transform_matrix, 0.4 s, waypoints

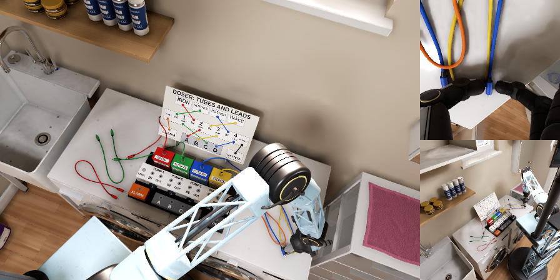R 650 -341 8, 6 -9 -99, 86 -50 10, 15, tips 0 -20 158, 30 124 157, 0 18 160, -30 125 157. Base. Camera 169 -161 1401, 39 28 -88, 64 -76 5
matrix: 0.505 0.861 0.059 0.650 0.862 -0.500 -0.088 -0.341 -0.046 0.095 -0.994 0.008; gripper: 0.015; thumb: 0.000 -0.020 0.158; index: 0.030 0.124 0.157; middle: 0.000 0.018 0.160; ring: -0.030 0.125 0.157
base: 0.000 0.000 0.000

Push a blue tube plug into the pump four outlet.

matrix: 0.505 0.861 0.059 0.665 0.862 -0.499 -0.088 -0.349 -0.046 0.096 -0.994 0.008; thumb: 0.000 -0.021 0.158; index: 0.030 0.125 0.157; ring: -0.030 0.125 0.156
